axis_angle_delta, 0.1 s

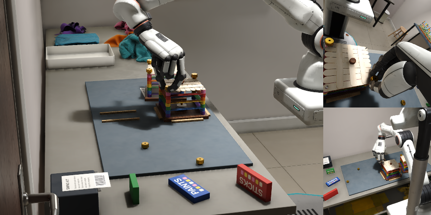R 622 34 139, 0 0 -100, -80 59 0, 11, tips 22 48 177, 34 81 179, 8 81 177, -14 61 80, -31 60 72. Base. Camera 981 1706 711, -18 -92 -36, -98 20 0

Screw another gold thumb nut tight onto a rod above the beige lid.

position: 0.1 0.0 -0.1; rotation: -0.01 0.03 1.00 2.5; gripper: 1.3; thumb: 0.0 -0.1 0.0; index: 0.0 0.1 0.0; middle: 0.0 0.2 0.0; ring: 0.0 0.0 0.0; little: 0.1 0.0 0.1
base: 0.0 0.0 0.0
